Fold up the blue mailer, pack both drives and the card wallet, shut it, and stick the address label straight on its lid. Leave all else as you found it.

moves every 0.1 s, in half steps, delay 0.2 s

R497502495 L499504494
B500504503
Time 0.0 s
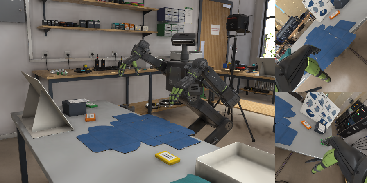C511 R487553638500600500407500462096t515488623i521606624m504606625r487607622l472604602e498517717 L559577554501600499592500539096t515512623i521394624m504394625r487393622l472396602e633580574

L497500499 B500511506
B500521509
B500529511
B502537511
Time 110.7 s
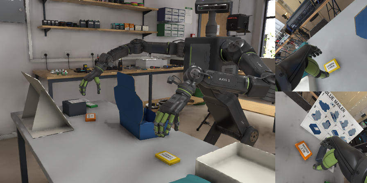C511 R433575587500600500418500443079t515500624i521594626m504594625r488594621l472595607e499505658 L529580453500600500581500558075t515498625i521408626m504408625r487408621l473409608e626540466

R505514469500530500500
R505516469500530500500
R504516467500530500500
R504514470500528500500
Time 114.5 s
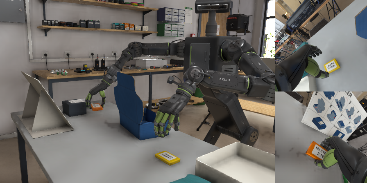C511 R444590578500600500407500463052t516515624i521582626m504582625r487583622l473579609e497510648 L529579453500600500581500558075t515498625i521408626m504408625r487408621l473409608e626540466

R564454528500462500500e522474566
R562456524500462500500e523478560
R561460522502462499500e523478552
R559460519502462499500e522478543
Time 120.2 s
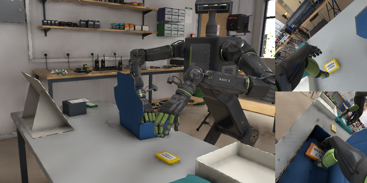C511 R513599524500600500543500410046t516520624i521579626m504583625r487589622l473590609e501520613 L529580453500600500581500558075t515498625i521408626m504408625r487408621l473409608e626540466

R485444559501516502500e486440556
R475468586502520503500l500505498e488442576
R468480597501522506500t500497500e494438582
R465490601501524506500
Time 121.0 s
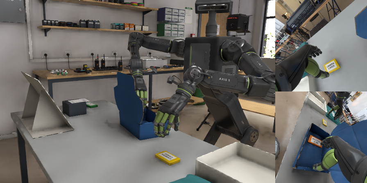C511 R504580552494600501519502402080t515499624i521594625m504594625r487594622l473596606e498494640 L529580453500600500581500558075t515498625i521408626m504408625r487408621l473409608e626540466

R446498595501524506500e523526600
R445500594501524506500e529522594
R443500590503524505500
R440500588503524505500
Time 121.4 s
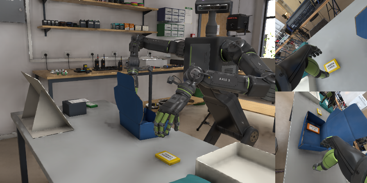C511 R494579573491600503500503400080t515499624i521594625m504594625r487594622l473596606e502498664 L529580453500600500581500558075t515498625i521408626m504408625r487408621l473409608e626540466

R436500585501526506500
R433502584501526506500e535524561
R430502584502524508500e531522547
R428504583504524507500e525512536
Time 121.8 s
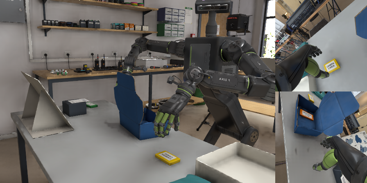C511 R481579592488599507481504402080t515499624i521594625m504594625r487594622l473596606e509502680 L529580453500600500581500558075t515498625i521408626m504408625r487408621l473409608e626540466

R427502579501526506500e520508528 Le497504502
R423500574500526507500
R421504571501526506500
R420500566501526506500
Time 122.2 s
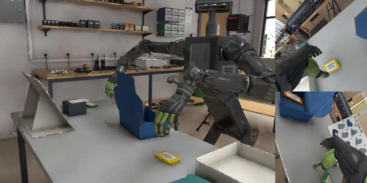C511 R465580610485598510463504407080t515499624i521594625m504594625r487594622l473596606e516505689 L529579453500600499581500558075t515498625i521408626m504408625r487408621l473409608e626539466

R417500564501528506500
R412500560502528508500
R411498553502528508500e478498473
R408498548502530508500e473496465
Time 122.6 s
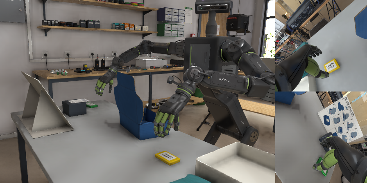C511 R447581626483598514445503417080t515499624i521594625m504594625r487594622l473596606e517506690 L529580453500600500581500558075t515498625i521408626m504408625r487408621l473409608e626540466

R413496541501528509500e470498460
R447496524500516504500
hold
R500496500
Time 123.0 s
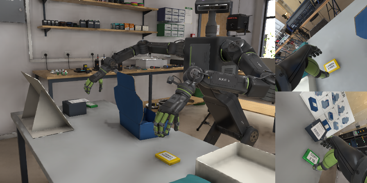C511 R427582637482596520428501431080t515499624i521594625m504594625r487594622l473596606e511506683 L529580453500600500581500558075t515498625i521408626m504408625r487408621l473409608e626540466

R503498498501500502500
R503498498
hold
hold
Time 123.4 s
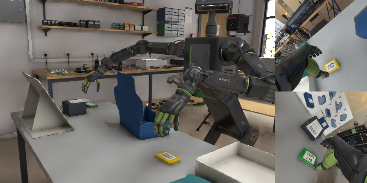C511 R425581638482596520426500432080t515499624i521594625m504594625r487594622l473596606e510506682 L529579453500600499581500558075t515498625i521408626m504408625r487408621l473409608e626540466

hold
hold
R503496498
hold
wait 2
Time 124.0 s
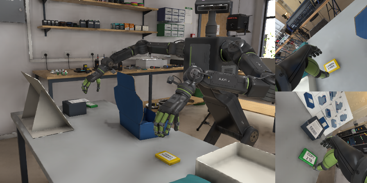C511 R425581638481596520426500432080t515499624i521594625m504594625r487594622l473596606e510506682 L529580453500600500581500558075t515498625i521408626m504408625r487408621l473409608e626540466

R499530505
R495562512500502500500
R494574513
R494568513
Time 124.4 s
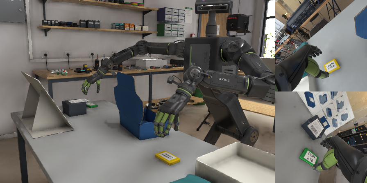C511 R425586639482596521426500432080t515499624i521594625m504594625r487594622l473596606e510507681 L529580453500600500581500558075t515498625i521408626m504408625r487408621l473409608e626540466

R494560513
R493552511t500506500i500495500m500495500r500496500l500493503
R493540508
R496528509t500506500i500495500m500495500r500496500
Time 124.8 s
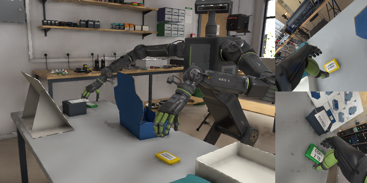C511 R423601641482596521426500433080t515499624i521594625m504594625r487594622l473596607e507515677 L529580453500600500581500558075t515498625i521408626m504408625r487408621l473409608e626540466

R500514504t500502500i500499500m500499500r500496500
Rt500509500i500495500m500497500
Rt501520499i500490500m500495500
Rt502530496i500484499m500491499r500495500l500496500
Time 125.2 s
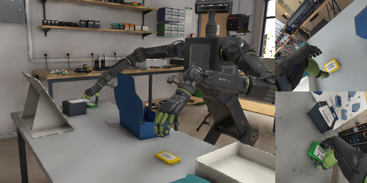C511 R422606643481596520426500433069t515505624i521589625m504589625r487589622l473589609e507520675 L529580453500600500581500558075t515498625i521408626m504408625r487408621l473409608e626540466

R503502501500502500500t502528495i500484499m500490499r500492500l500493500
Rt502525495i500482498m500488499r500491500l500492500
Rt502525495i500481498r500493499l500495499
Rt503526494m500488498r500497499l500497500
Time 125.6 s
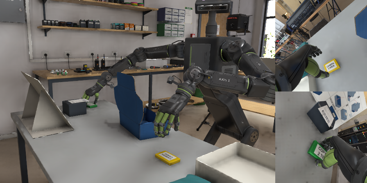C511 R422606642481596520426500433053t514517624i521584625m504585625r487583622l473583610e506519674 L529580453500600500581500558075t515498625i521408626m504408625r487408621l473409608e626540466

R504502502t503527494r500497500
Ri499482498
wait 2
R510474497e501474506
R519450489499498498500
R535442473500492500500
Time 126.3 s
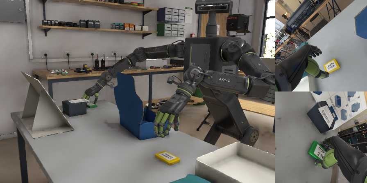C511 R422606642481596521426500433052t515516624i521583625m504584625r487579622l473579610e506519674 L529580453500600500581500558075t515498625i521408626m504408625r487408621l473409608e626540466

R559454459500484500500e522476538
R576458447500478500500
R583464443500476500500
R584466438500476500500t501528493m501490498r501499500
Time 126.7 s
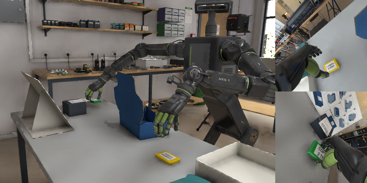C511 R430595635480596519431500427052t515516624i521583625m503583625r487579622l473579610e509512681 L529580453500600500581500558075t515498625i521408626m504408625r487408621l473409608e626540466

R584468438500476500500
R584468438500476500500
R584468438499476498500
R582470437501476497500
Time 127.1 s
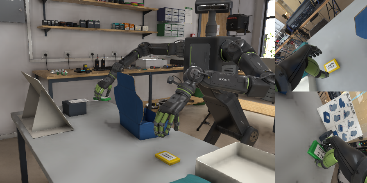C511 R448589622476596515446500416052t515516624i521583625m504583625r488579622l473579610e515510688 L529580453500600500581500558075t515498625i521408626m504408625r487408621l473409608e626540466

R581470435502476499500e497490495
R581470433500474500500e491486489
R580472434500474500500
R578476430500474500500
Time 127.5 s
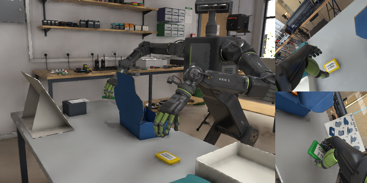C511 R465582607474596511462500407052t515516624i521583625m504583625r488579622l473579610e516508689 L529580453500600500581500558075t515498625i521408626m504408625r487408621l473409608e626540466

R577478428499474498500
R573478426499472498500
R572482424500472500500t500528493e466484445
R570486421500470500500
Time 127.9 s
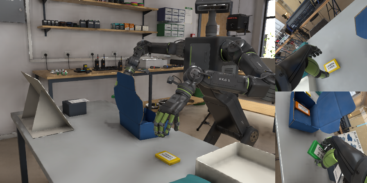C511 R481577591473596505481500402052t515516624i521583625m504583625r488579622l473579610e512507684 L529580453500600500581500558075t515498625i521408626m504408625r487408621l473409608e626540466

R565488417500468500500
R560496415500468500500
R554500414499468498500
R545506410499466498500
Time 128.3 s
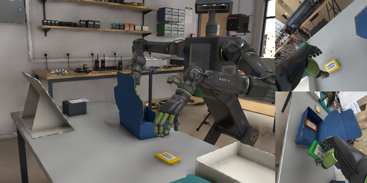C511 R495575573472596499505501400052t515516624i521583625m504583625r488579622l473579610e504504671 L529580453500600500581500558075t515498625i521408626m504408625r487408621l473409608e626540466

R539514406498464501500e478492397
R530524407498464501500
R518528416498466501500
R508516449498480501500
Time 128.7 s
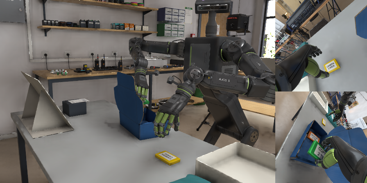C511 R504578552474596492531501405052t515516624i521583625m504583625r488579622l473579610e498503650 L529580453500600500581500558075t515498625i521408626m504408625r487408621l473409608e626540466

R501504486
R499496503497500499500
hold
hold
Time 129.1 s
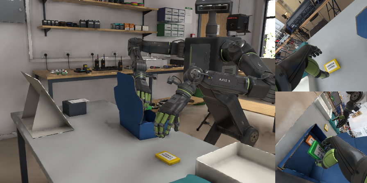C511 R505582542475596489542501409052t515516624i521583625m504583625r488579622l473579610e497504637 L529580453500600500581500558075t515498625i521408626m504408625r487408621l473409608e626540466

hold
hold
R500498504
R500500507
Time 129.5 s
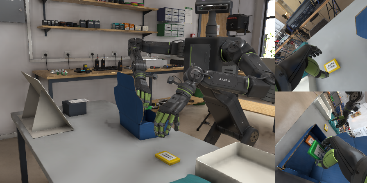C511 R505581542475596488542500409052t515516624i521583625m504583625r488579622l473579610e497504637 L529580453500600500581500558075t515498625i521408626m504408625r487408621l473409608e626540466

hold
hold
hold
R502528503 L501530502
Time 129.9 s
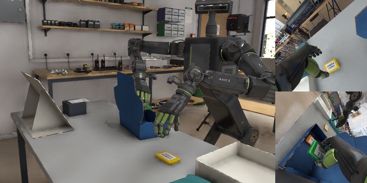C511 R505582542475596488542500409052t515516624i521583625m504583625r488579622l473579610e497504637 L529580453500600500581500558075t515498625i521408626m504408625r487408621l473409608e626540466

R500558504500498500500 L504560502
R500570504 L504572502500498500500
R499564503e501536486 L503566501
R501558502 L502560503
